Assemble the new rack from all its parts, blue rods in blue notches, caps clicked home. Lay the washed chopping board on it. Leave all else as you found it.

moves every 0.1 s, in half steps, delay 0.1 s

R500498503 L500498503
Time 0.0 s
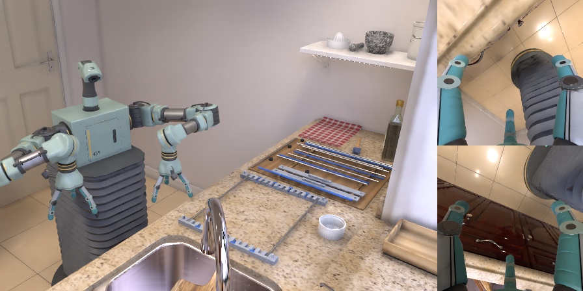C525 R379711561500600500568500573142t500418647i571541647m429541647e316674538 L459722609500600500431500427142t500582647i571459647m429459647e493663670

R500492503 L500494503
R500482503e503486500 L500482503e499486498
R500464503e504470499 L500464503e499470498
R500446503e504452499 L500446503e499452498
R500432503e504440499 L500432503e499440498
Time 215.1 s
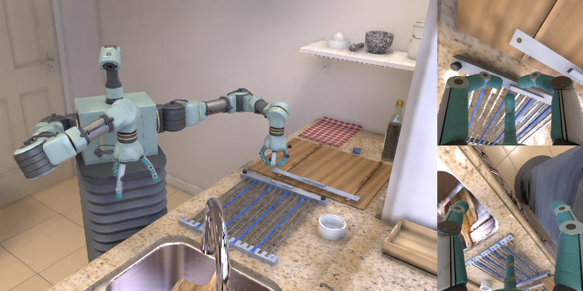C525 R434676545500600500523500597142t500418647i571541647m429541647e379636505 L565705634498600499592502538028t500522633i519489632m481489632e528655696

L627496458500448500500
L627498458502448499500
L628500460502448499500
L626510461500448497500
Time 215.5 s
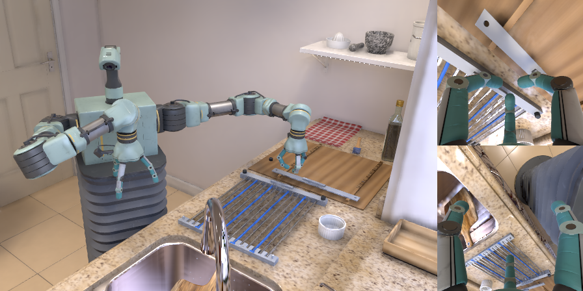C525 R434676545500600500523500597142t500418647i571541647m429541647e379636505 L584705627497600499579503562028t500522633i519489632m481489632e538654683

L613522463499452498500
L582542475499464498500
L547550486
L519540495
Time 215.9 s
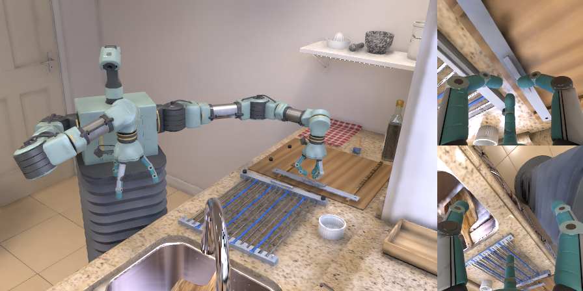C525 R434676545500600500523500597142t500418647i571541647m429541647e379636505 L601710622497600498562503578028t500522633i519489632m481489632e545652667

L506520501500496497500
hold
hold
L497498500
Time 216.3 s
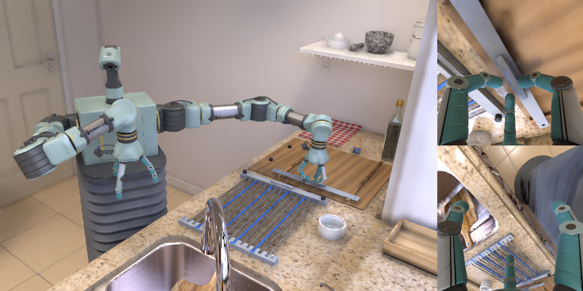C525 R434676545500600500523500597142t500418647i571541647m429541647e379636505 L603714622498600498560502580028t500522633i519489632m481489632e546653665

hold
L498500501
L501506504
L500512507500502500500
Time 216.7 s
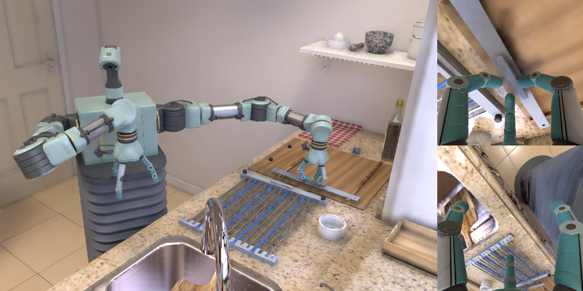C525 R434676545500600500523500597142t500418647i571541647m429541647e379636505 L603714622499600499560502580028t500522633i519489632m481489632e546653664

L499516506
L498516504
hold
L497504500
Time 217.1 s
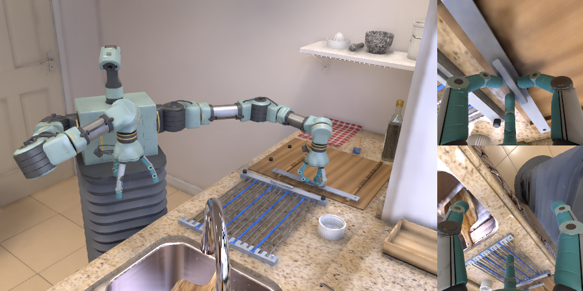C525 R434676545500600500523500597142t500418647i571541647m429541647e379636505 L603717622498600499561502579028t500522633i519489632m481489632e546653664

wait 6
L497496500
hold
hold
Lt500495500i496502500m504503500
hold
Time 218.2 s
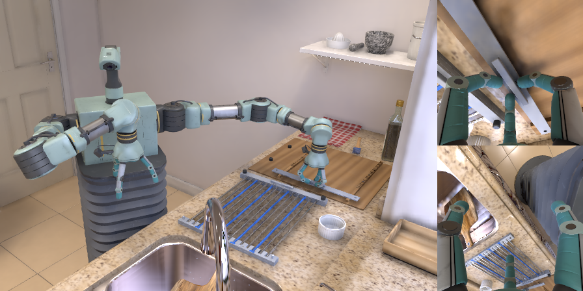C525 R434676545500600500523500597142t500418647i571541647m429541647e379636505 L603717622498600499561502579028t500522633i519489632m481489632e546653664

Lt500495500i496502500
Lt500496500i496502500m504502500
Lt500501500i496502500m504502500
Li496503500m499500500
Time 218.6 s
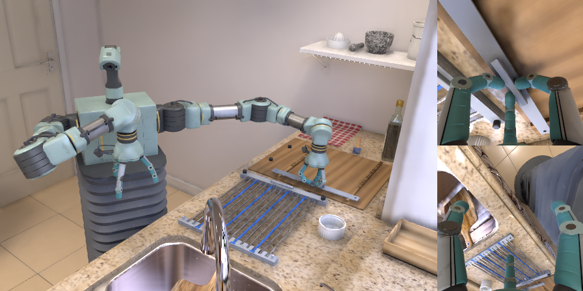C525 R434676545500600500523500597142t500418647i571541647m429541647e379636505 L603717622498600499561502579019t500517633i515491633m485491633e546653664

Li496503500m499500500
Li496503500
Li495503500
hold
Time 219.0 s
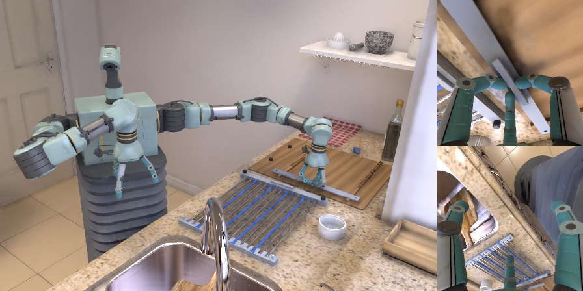C525 R434676545500600500523500597142t500418647i571541647m429541647e379636505 L603717622498600499561502579018t500519633i512493633m485491633e546653664

Li495503499
Li499501499m501500500
Lt500495498i495504496m505503497
Lt500491495i491506492m509505494
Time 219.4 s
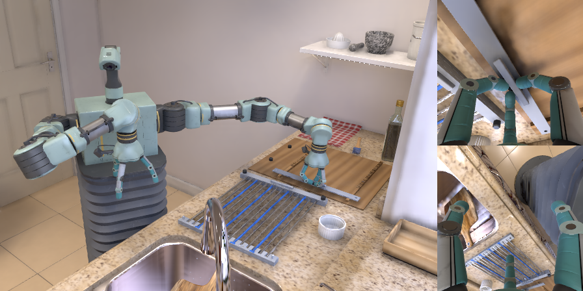C525 R434676545500600500523500597142t500418647i571541647m429541647e379636505 L603717622498600499561502579016t500519633i508494634m485491633e546653664

Lt500489493i488508489m512507491
Li489509490m509505494
L496486501t500490494i491510491m506506496
L496462501
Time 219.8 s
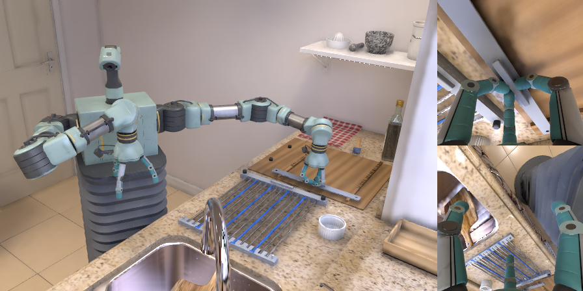C525 R434676545500600500523500597142t500418647i571541647m429541647e379636505 L603718622498600499561502579009t500517632i505493632m491493629e546653664

L484438489i492511492
L459424466
L431430440500498500500
L407450418
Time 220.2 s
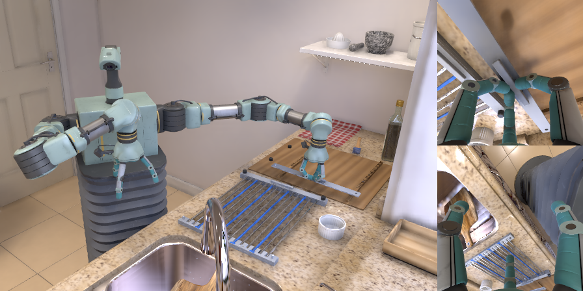C525 R434676545500600500523500597142t500418647i571541647m429541647e379636505 L601710620498600498561502579008t500517633i505494632m492494630e546653665

L394470405
L386486398500498500500i493512491m505507495
L382494396500498500500
L381496395500498500500
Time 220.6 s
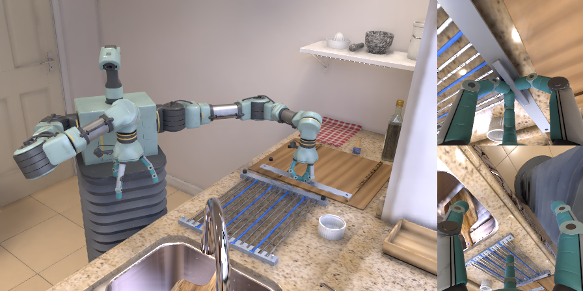C525 R434676545500600500523500597142t500418647i571541647m429541647e379636505 L586705605499600499560502580008t500518633i504494632m492494630e546652665

L382496396500498500500i491509491m507505494
Re503502500 L382496396500498500500e516492435
L382496396500498500500e515490425
L381496395500498500500e515488415
